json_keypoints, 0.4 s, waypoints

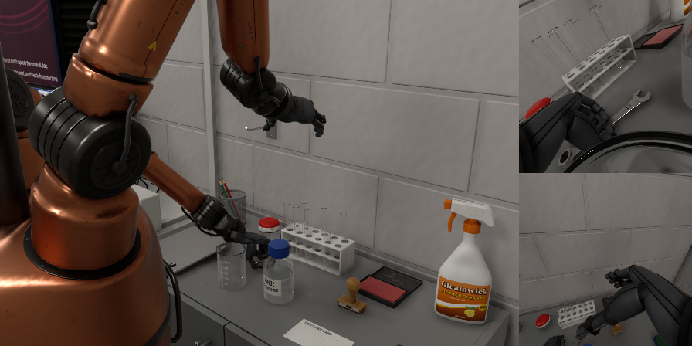R 480 -122 428, 46 59 -66, 80 -60 1, 81, tips 13 -10 103, 18 89 104, 3 90 105, -11 90 102. L 580 46 1, 1 -35 -94, -98 17 -7, 3, tips 15 -27 90, 15 -48 92, 5 -37 57, -8 -35 50. Camera -248 -720 655, 69 65 -33, 68 -73 -1
{"right": {"points": [424.7, -192.6, 507.5, 439.6, -91.2, 427.4, 519.7, -152.0, 428.3], "thumb": [12.5, -10.3, 103.3], "index": [17.8, 89.0, 104.3], "middle": [3.3, 89.6, 105.3], "ring": [-10.6, 89.9, 102.2]}, "left": {"points": [579.0, 87.8, 113.7, 568.8, 47.6, 0.6, 591.7, 43.6, 2.3], "thumb": [14.8, -26.7, 90.0], "index": [15.3, -48.4, 91.6], "middle": [5.4, -36.7, 57.3], "ring": [-8.4, -34.9, 50.4]}}

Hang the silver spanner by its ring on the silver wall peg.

{"right": {"points": [424.6, -192.6, 507.6, 439.4, -91.1, 427.4, 519.5, -151.9, 428.5]}, "left": {"points": [579.5, 88.0, 129.4, 570.8, 47.4, 16.4, 590.6, 44.0, 17.9], "thumb": [14.9, -33.1, 88.0], "index": [16.3, -42.4, 88.5], "middle": [5.5, -36.9, 54.0], "ring": [-8.4, -36.1, 47.4]}}
